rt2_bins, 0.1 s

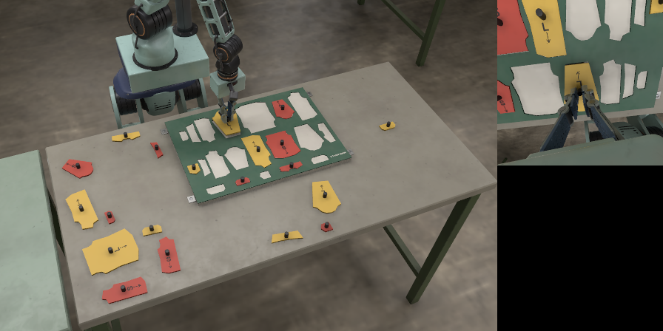R 261 170 42, -5 -1 -100, 16 -99 0, 11. Base. Camera 1439 -222 1222, -61 24 -76, 35 93 2

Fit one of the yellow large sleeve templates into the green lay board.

0 128 128 125 128 128 128 255 128 128 128
